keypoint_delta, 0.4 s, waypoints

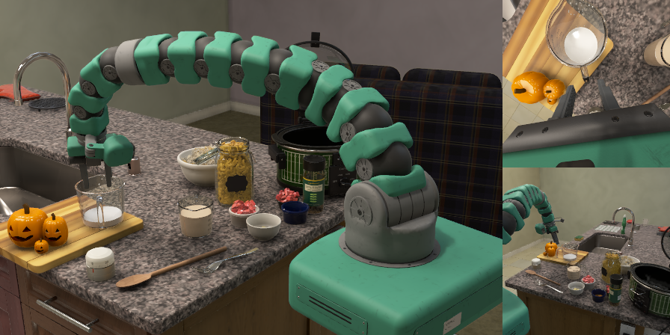R -373 591 1513, -4 96 27, 98 -1 18, 42. Camera 763, 0 35 94, 100 1 0

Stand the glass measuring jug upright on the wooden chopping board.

done
